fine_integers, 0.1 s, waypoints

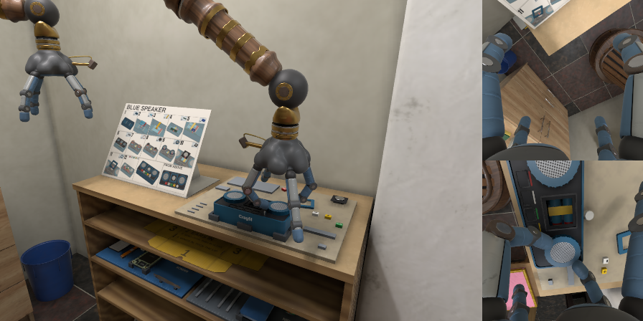R 569 -412 66, 8 4 -100, 47 -88 1, 51, tips 0 -34 165, 138 0 165, 1 36 167, -129 0 171. L 610 297 262, 0 0 -100, 0 -100 0, 195, tips 0 110 179, 110 0 179, 0 -110 179, -110 0 179. Camera -52 -509 373, 91 29 -29, 30 -95 1
56881,-41244,6630,-30292,-7624,-1365,5073,0,-3445,16509,13777,10,16474,120,3588,16724,-12933,-1,17080,60965,29650,26162,31414,7,-30,19540,0,10976,17882,10985,0,17878,0,-10985,17878,-10985,1,17878

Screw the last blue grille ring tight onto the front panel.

56882,-41243,7030,-30292,-7605,-1350,5138,0,-3467,16502,13676,10,16563,76,3676,16873,-13285,-1,16802,60951,29662,26165,31423,7,-12,19540,0,10978,17881,10985,0,17878,0,-10986,17877,-10985,1,17878
